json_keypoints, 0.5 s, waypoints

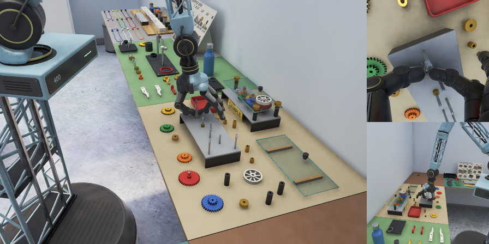R 555 196 63, 15 3 -99, 98 9 15, 6, tips 0 -17 159, 30 95 176, 0 12 162, -30 95 176. Base. Camera 669 -787 666, -14 83 -54, 99 17 0
{"arm": {"points": [536.7, 192.1, 181.6, 542.2, 194.5, 61.0, 567.7, 196.7, 65.0], "thumb": [0.0, -17.1, 158.8], "index": [30.3, 95.2, 175.6], "middle": [0.0, 12.0, 161.7], "ring": [-30.3, 95.0, 175.6]}, "base": [0.0, 0.0, 0.000]}

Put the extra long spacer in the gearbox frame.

{"arm": {"points": [536.9, 191.5, 184.1, 537.9, 193.5, 62.9, 572.6, 196.5, 68.3], "thumb": [0.0, -21.8, 158.6], "index": [30.3, 108.2, 168.6], "middle": [0.0, 18.9, 160.6], "ring": [-30.3, 108.0, 168.6]}, "base": [-0.1, 0.0, 0.000]}
